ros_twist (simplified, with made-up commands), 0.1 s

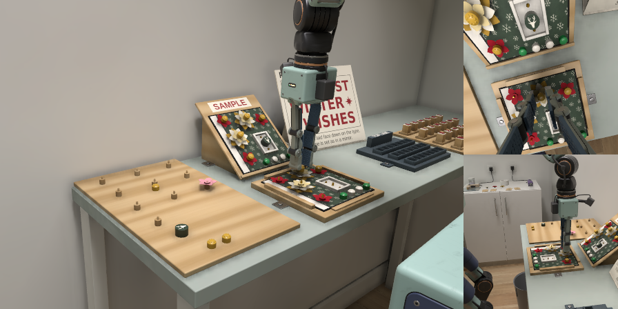R 500 -285 60, 0 0 -100, -7 -100 0, 22. Base. Camera 1 422 363, 66 -67 -34, -70 -71 4

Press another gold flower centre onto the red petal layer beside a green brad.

twist: {linear: {x: -0.046, y: 0.172, z: 0.080}, angular: {x: 0.01, y: 0.00, z: 0.35}}
gripper: {position: 0.025}
cmd_vel: {linear: {x: 0.000, y: 0.000}, angular: {z: 0.00}}
